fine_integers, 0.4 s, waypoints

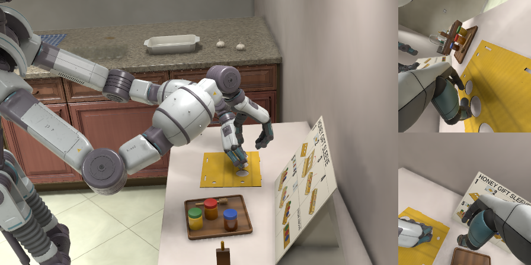R 788 -358 1063, -13 15 -98, 94 -31 -17, 37, tips 22 29 153, 30 87 154, 6 87 154. L 815 -214 883, 45 -24 -86, 36 93 -7, 13, tips 24 -35 133, 26 -82 135, 9 -54 93. Camera 331 -1685 1815, 19 87 -45, 97 -25 -7
78794,-35793,106287,-23906,-17136,258,3716,2161,2943,15340,2969,8719,15446,595,8678,15445,81522,-21416,88299,4520,25908,-2230,1290,2405,-3493,13337,2584,-8208,13542,879,-5437,9293

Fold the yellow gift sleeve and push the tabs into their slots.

78799,-35808,106217,-23901,-17130,262,3748,2156,2910,15345,2966,8699,15463,595,8689,15450,81429,-21488,86038,4512,25906,-2219,1309,2406,-3471,13338,2584,-8216,13537,881,-5439,9306
